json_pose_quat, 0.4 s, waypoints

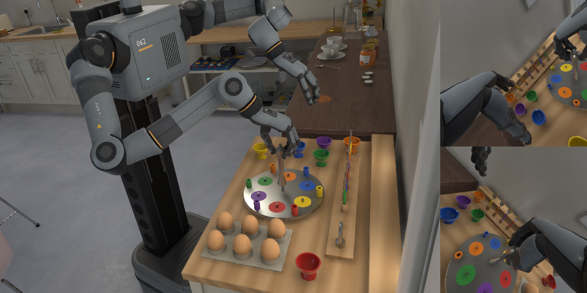R 572 -66 153, 2 -1 -100, 91 42 1, 18, tips 17 31 123, 25 64 124, 6 67 125, -14 60 121. L 521 138 211, 0 0 -100, -100 0 0, 96, tips 17 13 122, 29 -106 123, 6 -107 125, -18 -107 121. Base. Camera 971 -782 655, -56 66 -50, 81 57 -14
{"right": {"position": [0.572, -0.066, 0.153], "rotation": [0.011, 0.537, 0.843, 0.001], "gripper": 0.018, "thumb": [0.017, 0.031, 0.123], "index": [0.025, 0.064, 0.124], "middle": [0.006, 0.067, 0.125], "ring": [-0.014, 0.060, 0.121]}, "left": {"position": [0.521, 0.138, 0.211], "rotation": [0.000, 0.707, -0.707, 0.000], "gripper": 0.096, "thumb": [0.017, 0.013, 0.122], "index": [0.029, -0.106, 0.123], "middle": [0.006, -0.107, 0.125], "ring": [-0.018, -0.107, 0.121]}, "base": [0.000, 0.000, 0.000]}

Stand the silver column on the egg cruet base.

{"right": {"position": [0.572, -0.067, 0.137], "rotation": [0.018, 0.537, 0.843, 0.002], "gripper": 0.003, "thumb": [0.019, 0.046, 0.118], "index": [0.024, 0.056, 0.121], "middle": [0.006, 0.058, 0.122], "ring": [-0.014, 0.061, 0.121]}}
